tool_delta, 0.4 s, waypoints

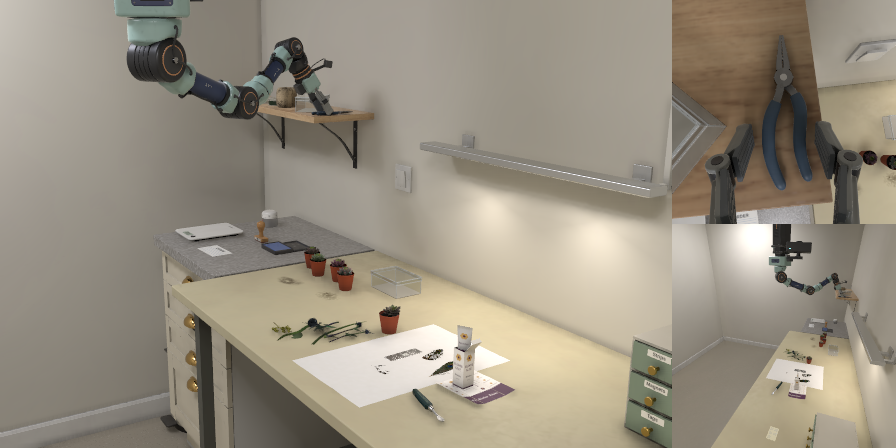R -39 260 2619, 48 84 25, 45 0 -89, 58. Base. Camera 757, 0 24 97, 100 0 0

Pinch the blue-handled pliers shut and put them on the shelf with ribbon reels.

R509501482500501499500
